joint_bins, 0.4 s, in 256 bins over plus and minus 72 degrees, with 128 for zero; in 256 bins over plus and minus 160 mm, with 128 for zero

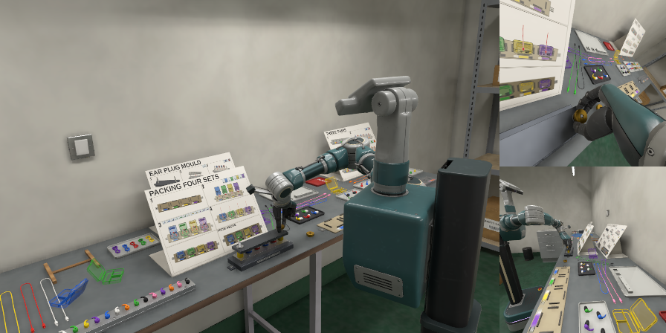R joints 102 49 -108 117 65 -103 133, 500 -223 83, 2 1 -100, 39 -92 0, 21, tips 15 27 125, 25 63 125, 6 64 125, -10 43 56, -22 42 51. Torso joints 601. Base. Camera -186 806 668, 60 -75 -27, -79 -61 -5

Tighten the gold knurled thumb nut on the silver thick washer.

135 118 117 116 149 126 155 15 128 128 128 128 128 128 128 128 128 128 128 128 128 128 128 129 128 128 128
